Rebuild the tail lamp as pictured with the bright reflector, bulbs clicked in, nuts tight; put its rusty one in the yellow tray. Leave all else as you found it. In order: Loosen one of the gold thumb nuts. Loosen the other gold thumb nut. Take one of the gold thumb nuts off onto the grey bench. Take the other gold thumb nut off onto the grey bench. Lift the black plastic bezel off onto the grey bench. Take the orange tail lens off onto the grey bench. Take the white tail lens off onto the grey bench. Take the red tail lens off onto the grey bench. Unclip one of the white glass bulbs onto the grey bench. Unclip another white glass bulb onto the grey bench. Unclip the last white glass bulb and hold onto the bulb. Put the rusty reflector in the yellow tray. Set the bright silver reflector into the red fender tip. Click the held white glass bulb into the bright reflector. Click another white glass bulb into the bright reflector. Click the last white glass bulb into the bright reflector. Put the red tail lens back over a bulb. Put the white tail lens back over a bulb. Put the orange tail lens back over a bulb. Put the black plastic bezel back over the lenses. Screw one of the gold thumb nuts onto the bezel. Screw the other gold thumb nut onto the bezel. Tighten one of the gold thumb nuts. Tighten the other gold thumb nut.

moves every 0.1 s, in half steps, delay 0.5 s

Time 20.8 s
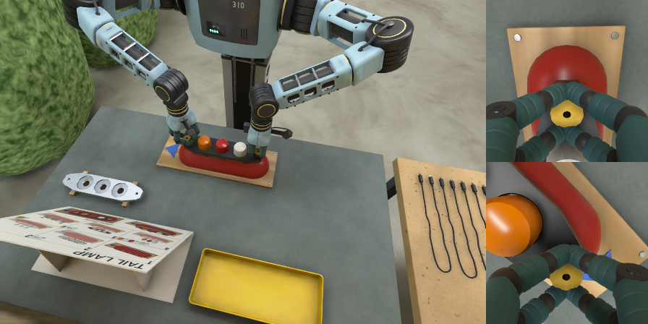C558 R455663374500600500429500430000t520498629i519505630m481505630r481494631e398581418 L515663361500600500498500400000t519505630i519494630m481496630r481502629e584581380

R499498501500360500500 L500498503500358500500e491494498
R499498501500400500500 L499498504500398500500
R499498501500446500500 L499498504500444500500
hold
hold
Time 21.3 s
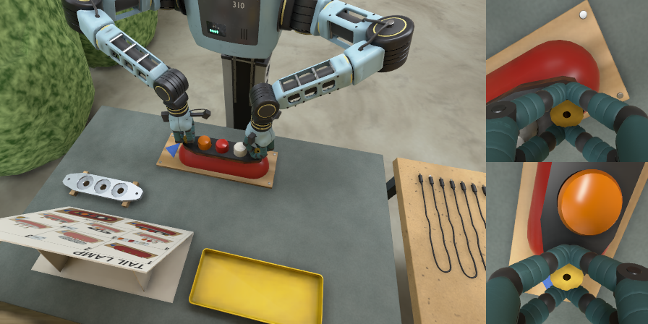C558 R456663374500600500527500404000t519499629i519506630m481505630r481494631e398583418 L515663361500600500588500452000t519505630i519494630m481495630r481502629e584581380

hold
hold
R497496503500510500500t499506497i500486493m500485492r500517491 L499496504500510500500t499490495i500515492m500514492r500489493
R497496503500526500500t499499500i500495497m500495497r500507496 L499496504500526500500t499498498i500506497m500505497r500498498
R497496503500564500500t499490501i500506500m500505500r500496499e503490500 L499496504500566500500t499506500i500495500m500494500r500508501
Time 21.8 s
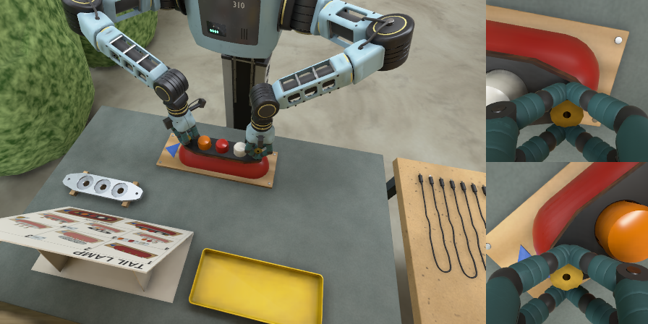C558 R456663374500600500566500425000t519498629i519505630m481505630r481494631e397584418 L515663361500600500600500495000t519505630i519494630m481496630r481502629e584580380

R497496503500604500500t499488502i500510501m500509501r500491500 L499494504500606500500t499509501i500492501m500489502r500512502
R497496503500634500500t499488502i500512502 L499496504500636500500t500509501i500492501m500487502r500512502
R499498504499646499500t500491501i500511502m500506501r500492501 L500498503500648500500t500507501i500494501m500489502r500510502
R500500503500650500500t500497500r500496500e504488498 L499500501500652500500t500503500i500497500r500504501e499504499
R500500503500650500500t500501500i500501500m500501500r500499500 L500500500500654500500t500501500i500499500m500499500r500501500
R499498501500650500500t500502500 L500498500500654500500t500499500m500502500r500499500
